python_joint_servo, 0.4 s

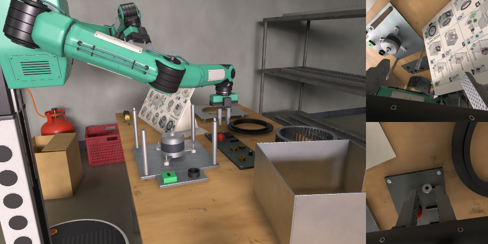R joints 66 11 -74 53 -116 85 -49, 730 -84 63, 0 -1 -100, 100 0 0, 26. L joints 78 50 -65 136 85 -80 39, 437 108 343, 22 -42 -88, 73 67 -14, 110. Torso joints 712. Base. Camera 251 -1157 439, 26 92 -30, 96 -28 -3
right.servo_j([1.154, 0.188, -1.287, 0.931, -2.026, 1.487, -0.862])
right.gripper.move(0.026)
left.servo_j([1.354, 0.879, -1.135, 2.375, 1.482, -1.393, 0.675])
left.gripper.move(0.110)
torso.move(0.712)
base.move(0.000, 0.000, 0.000)

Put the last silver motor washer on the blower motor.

right.servo_j([1.117, 0.165, -1.303, 0.867, -2.036, 1.421, -0.899])
